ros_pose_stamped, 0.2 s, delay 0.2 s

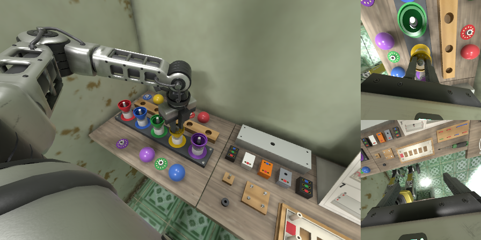R 265 -305 1211, 0 0 -100, 0 -100 0, 110. L 392 245 921, 3 8 -100, 92 -38 0, 21. Base. Head 33 46. Camera 108 44 1315, 58 38 -72, 55 -84 0
right_pose: {position: {x: 0.2648, y: -0.3053, z: 1.2113}, orientation: {x: 1.000, y: 0.000, z: 0.000, w: 0.000}}
right_gripper: {position: 0.1100}
left_pose: {position: {x: 0.3922, y: 0.2450, z: 0.9209}, orientation: {x: -0.831, y: -0.555, z: -0.035, w: 0.024}}
left_gripper: {position: 0.0211}
base: {forward: 0.0000, left: 0.0000, turn_left: 0.000}
head: {pan: 0.578, tilt: 0.798}

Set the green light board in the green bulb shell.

left_pose: {position: {x: 0.3801, y: 0.2447, z: 0.9484}, orientation: {x: -0.831, y: -0.555, z: -0.033, w: 0.021}}
head: {pan: 0.577, tilt: 0.798}
